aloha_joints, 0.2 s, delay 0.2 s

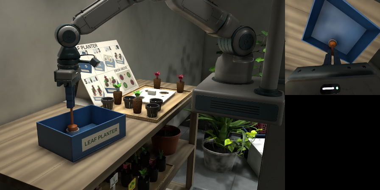R joints -43 55 5 68 -5 56 26, 513 466 116, 1 1 -100, -38 92 0, 6. Torso joints 543. Base. Camera -67 1150 404, 40 -87 -28, -91 -42 1
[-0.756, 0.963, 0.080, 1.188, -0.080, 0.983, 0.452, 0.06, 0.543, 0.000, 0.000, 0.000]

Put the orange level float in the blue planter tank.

[-0.757, 0.974, 0.080, 1.187, -0.081, 0.972, 0.452, 0.04, 0.543, 0.000, 0.000, 0.000]
